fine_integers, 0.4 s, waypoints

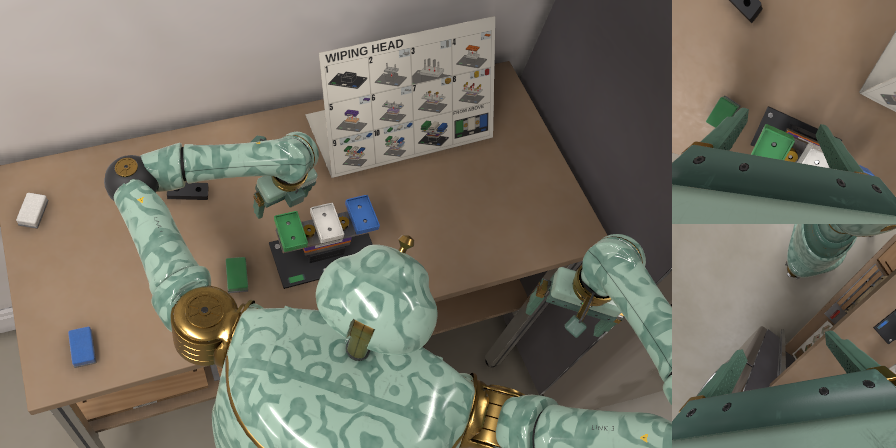R 300 -323 307, 0 0 -100, 0 100 0, 110. L 446 241 142, 11 12 -99, 75 -66 1, 95. Base. Camera -357 3 1506, 50 7 -86, 30 -95 9
29983,-32300,30743,-30,31411,28,11000,44627,24053,14160,-27978,-12752,-2335,9525,0,0,0

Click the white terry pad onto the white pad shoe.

29980,-32321,30732,-29,31407,2,11000,40779,39291,11674,-25962,-16635,-1506,9525,12,-10,0
